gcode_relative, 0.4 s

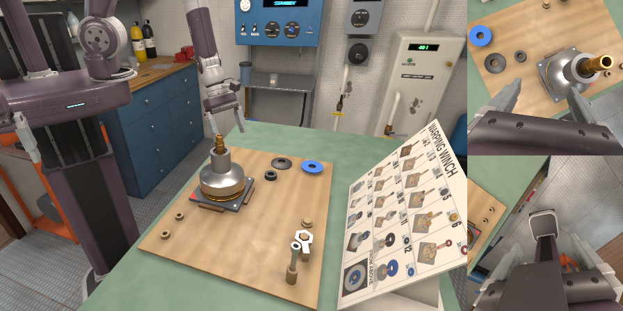R 342 -68 292, 0 0 -100, 0 -100 0, 94. L 265 457 170, 42 5 -91, 6 -100 -3, 88. Base. Camera 910 112 548, -74 41 -53, 50 87 -3

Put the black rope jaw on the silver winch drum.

T1 G91 G1 X1.0 Y0.6 Z-0.3
T2 G91 G1 X17.4 Y74.9 Z-44.5 A-0.9 B9.9 C-4.8 S87.7
